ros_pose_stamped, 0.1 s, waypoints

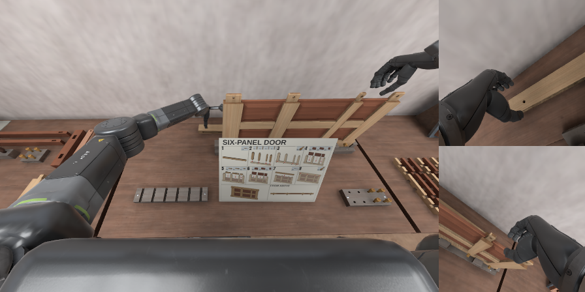R 522 -562 371, 3 -1 -100, 100 7 2, 26, tips 15 26 125, 21 67 125, 4 67 125, -12 67 121, -27 70 109. L 649 70 83, 0 0 -100, -100 2 0, 66, tips 15 -6 125, 21 -87 126, 4 -88 126, -12 -88 122, -27 -90 109. Base. Head 0 55. Camera 64 -2 673, 57 0 -82, 0 -100 0
right_pose: {position: {x: 0.5218, y: -0.5624, z: 0.3707}, orientation: {x: 0.682, y: 0.731, z: 0.004, w: 0.014}}
right_gripper: {position: 0.0258}
right_thumb: {thumb_x: 0.0147, thumb_y: 0.0265, thumb_z: 0.1246}
right_index: {index_x: 0.0213, index_y: 0.0673, index_z: 0.1252}
right_middle: {middle_x: 0.0044, middle_y: 0.0673, middle_z: 0.1252}
right_ring: {ring_x: -0.0122, ring_y: 0.0675, ring_z: 0.1212}
right_little: {little_x: -0.0274, little_y: 0.0696, little_z: 0.1095}
left_pose: {position: {x: 0.6495, y: 0.0704, z: 0.0829}, orientation: {x: -0.699, y: 0.715, z: 0.000, w: 0.003}}
left_gripper: {position: 0.0664}
left_thumb: {thumb_x: 0.0149, thumb_y: -0.0060, thumb_z: 0.1246}
left_index: {index_x: 0.0211, index_y: -0.0872, index_z: 0.1260}
left_middle: {middle_x: 0.0044, middle_y: -0.0877, middle_z: 0.1255}
left_ring: {ring_x: -0.0125, ring_y: -0.0881, ring_z: 0.1219}
left_little: {little_x: -0.0273, little_y: -0.0899, little_z: 0.1088}
base: {forward: 0.0000, left: 0.0000, turn_left: 0.000}
head: {pan: -0.001, tilt: 0.958}

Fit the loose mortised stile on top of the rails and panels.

right_pose: {position: {x: 0.5217, y: -0.5622, z: 0.3701}, orientation: {x: 0.682, y: 0.731, z: 0.001, w: 0.011}}
right_thumb: {thumb_x: 0.0147, thumb_y: 0.0266, thumb_z: 0.1246}
right_middle: {middle_x: 0.0045, middle_y: 0.0674, middle_z: 0.1251}
right_ring: {ring_x: -0.0132, ring_y: 0.0669, ring_z: 0.1212}
left_pose: {position: {x: 0.6491, y: 0.0720, z: 0.0311}, orientation: {x: -0.700, y: 0.714, z: 0.003, w: -0.001}}
left_gripper: {position: 0.0665}
left_thumb: {thumb_x: 0.0150, thumb_y: -0.0060, thumb_z: 0.1246}
left_index: {index_x: 0.0210, index_y: -0.0873, index_z: 0.1260}
left_middle: {middle_x: 0.0044, middle_y: -0.0878, middle_z: 0.1255}
left_ring: {ring_x: -0.0124, ring_y: -0.0882, ring_z: 0.1220}
base: {forward: -0.0002, left: 0.0006, turn_left: 0.001}
head: {pan: 0.000, tilt: 0.949}
